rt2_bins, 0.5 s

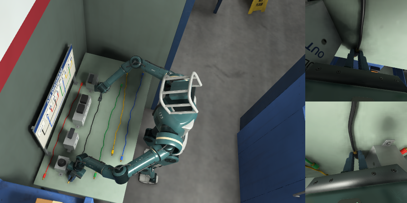R 570 -251 15, 15 -47 -87, 95 31 0, 13. L 580 458 17, 28 45 -85, -94 32 -14, 13. Base. Camera 268 835 1910, -5 -49 -87, -97 -18 15

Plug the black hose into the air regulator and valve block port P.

0 128 128 128 128 128 128 255 127 129 130 134 145 82 255 128 128 128
